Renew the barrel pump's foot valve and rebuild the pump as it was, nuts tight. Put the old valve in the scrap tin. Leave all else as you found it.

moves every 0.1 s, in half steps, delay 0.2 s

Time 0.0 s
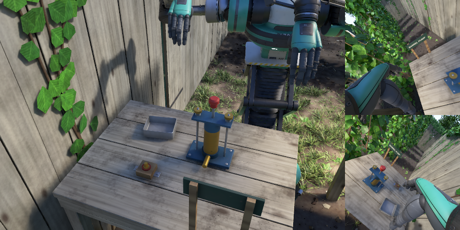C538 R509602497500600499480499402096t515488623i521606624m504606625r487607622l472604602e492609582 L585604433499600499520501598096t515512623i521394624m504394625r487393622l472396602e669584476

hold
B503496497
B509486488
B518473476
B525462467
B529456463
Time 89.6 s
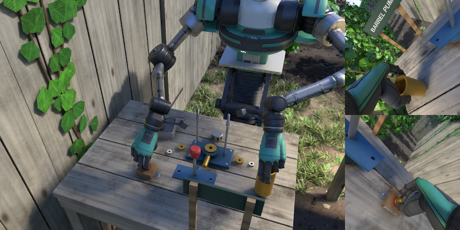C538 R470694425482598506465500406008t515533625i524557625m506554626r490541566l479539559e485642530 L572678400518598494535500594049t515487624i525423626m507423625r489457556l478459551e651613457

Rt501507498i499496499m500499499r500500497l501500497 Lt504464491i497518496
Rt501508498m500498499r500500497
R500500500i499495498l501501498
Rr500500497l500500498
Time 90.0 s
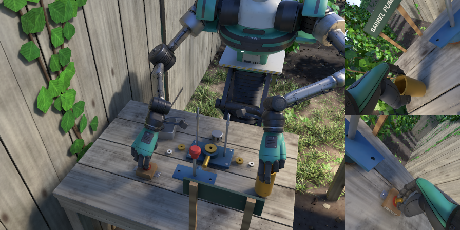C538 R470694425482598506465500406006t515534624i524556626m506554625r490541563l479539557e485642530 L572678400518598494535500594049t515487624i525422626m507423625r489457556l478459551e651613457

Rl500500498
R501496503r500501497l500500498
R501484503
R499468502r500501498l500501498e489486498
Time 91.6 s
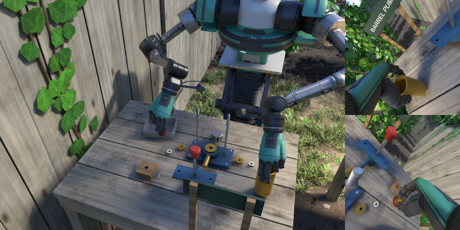C538 R487672450482598506465499406004t514535624i524556626m507553625r490543556l478542551e473639548 L572678400518598494535500594049t516487624i524422626m507423625r489457556l478459551e651613457

R573506576e501508524
R583512563e511520505
R594518539e525534476
R600522515e540546452
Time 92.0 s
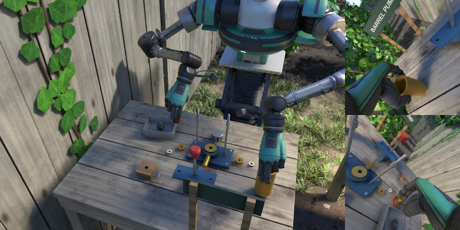C538 R501672467482598506465499406004t515535624i524556626m506553625r490543556l478542551e471639557 L572678400518598494535500594049t515487624i524422626m507423625r489457556l478459551e651613457

R601524491e556550436
R598526478e563546431
R588526464e566536431
R573524450i497490496e561524435
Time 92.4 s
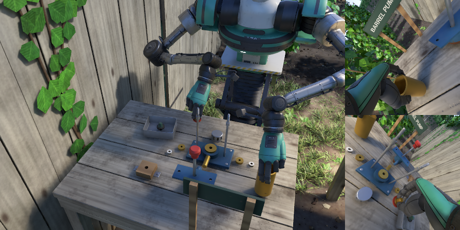C538 R522677471482598506465500406004t515535624i524556626m506553625r490543556l478542551e479648549 L572678400518598494535500594049t515487624i524422626m507423625r489457556l478459551e651613457

R533518431e543506445
R492510416
R475504422
R475500439t503512496m500498499
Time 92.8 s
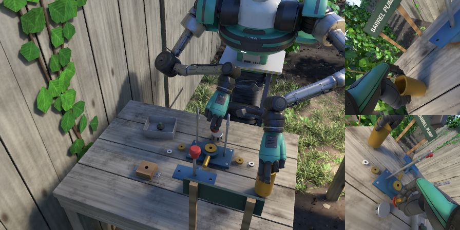C538 R536682460482598507465500406004t515535624i524556626m506553625r490543556l478542551e491653535 L572678400518598494535500594049t515487624i524422626m507423625r489457556l478459551e651613457

R483498460
R491498477
R494500491
hold
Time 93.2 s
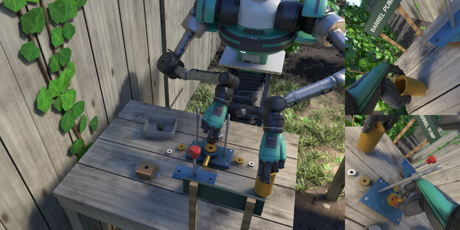C538 R532683446482598507465501406004t515535624i524556626m506553625r490543556l478542551e494651529 L572678400518598494535500594049t515487624i524422626m507423625r489457556l478459551e651613457

hold
hold
hold
R500506500
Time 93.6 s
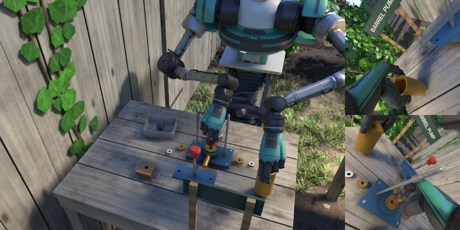C538 R531683445482598507465500406004t515535624i524556626m506553625r490543556l478542551e494651529 L572678400518598494535500594049t515487624i524422626m507423625r489457556l478459551e651613457

R499514497
R499518497
R500520500
R500518504
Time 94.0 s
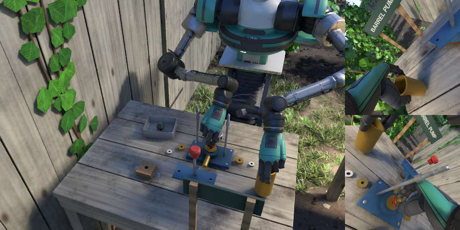C538 R531686444482598507465500406004t515535624i524556626m506553625r490543556l478542551e494651529 L572678400518598494535500594049t515487624i524422626m507423625r489457556l478459551e651613457

R500514504
R500508504
hold
hold
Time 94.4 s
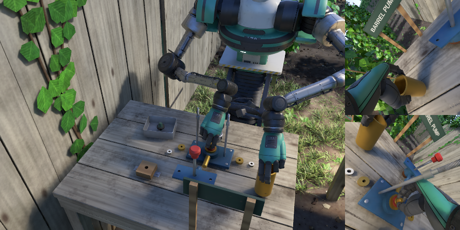C538 R531689445482598507465500406004t515535624i524556626m506553625r490543556l478542551e494653530 L572678400518598494535500594049t515487624i524422626m507423625r489457556l478459551e651613457

hold
Rt501506498i499495498m500499500
Rt500501500i500500501m500500501
Rt500499500i500501500m500501500
Rt500499500i500502500m500502500
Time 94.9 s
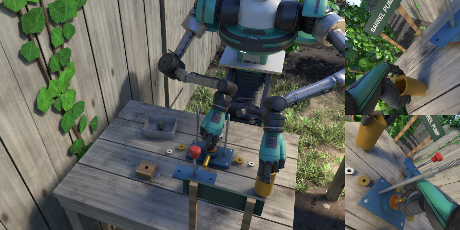C538 R531690445482598507465500406005t515534624i524556626m506553625r490543556l478542551e494653531 L572678400518598494535500594049t515487624i524422626m507423625r489457556l478459551e651613457

Rt500498499i500503499m500503499
R500500500t500498500i500503500m500503500
Rt500492500i500511500m500512500r500499504l500499503
Ri500514500m500512500
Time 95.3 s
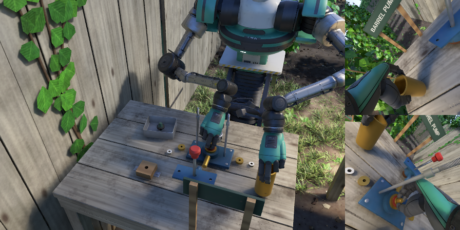C538 R531690445482598507465500406009t515532624i524557626m506555625r490543556l478542551e494653531 L572678400518598494535500594049t515487624i524422626m507423625r489457556l478459551e651613457

Rt500496500i500514499r500498507l501498506
Ri500504500l501499503
Ri500498500r500500504l500500503
Rr500500502l500500502
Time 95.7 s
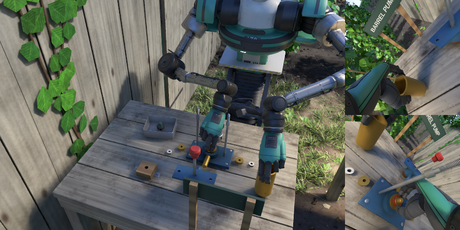C538 R531690445482598507465500406029t515525624i523572625m506567625r490541562l478540556e494653531 L572678400518598494535500594049t515487624i524422626m507423625r489457556l478459551e651613457

R499490502t500494500i500504500m500507500r500500502
R499474502t500488500i500511500m500512500
R505462510t500486500i500513500m500514500r500500502l501500501
R510460528e491490499
